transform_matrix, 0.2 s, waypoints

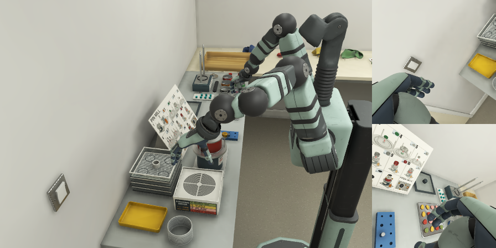R 372 -442 328, -1 0 -100, 65 -76 -1, 35, tips 13 16 104, 20 63 105, 5 63 105, -8 34 56. L 439 380 547, -5 3 -100, -99 9 6, 81, tips 13 10 103, 18 -89 104, 3 -89 105, -11 -90 102. Base. Camera 290 1048 1118, 20 -81 -55, -98 -20 -5
right matrix: 0.761 0.648 -0.009 0.372 0.648 -0.761 0.003 -0.442 -0.005 -0.008 -1.000 0.328; gripper: 0.035; thumb: 0.013 0.016 0.104; index: 0.020 0.063 0.105; middle: 0.005 0.063 0.105; ring: -0.008 0.034 0.056
left matrix: -0.087 -0.995 -0.054 0.439 -0.996 0.086 0.028 0.380 -0.023 0.057 -0.998 0.547; gripper: 0.081; thumb: 0.013 0.010 0.103; index: 0.018 -0.089 0.104; middle: 0.003 -0.089 0.105; ring: -0.011 -0.090 0.102
base: 0.000 0.000 0.000

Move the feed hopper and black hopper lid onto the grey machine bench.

right matrix: 0.761 0.648 -0.009 0.373 0.648 -0.761 0.003 -0.442 -0.005 -0.008 -1.000 0.328
left matrix: -0.171 -0.981 -0.095 0.469 -0.985 0.166 0.055 0.362 -0.039 0.103 -0.994 0.517
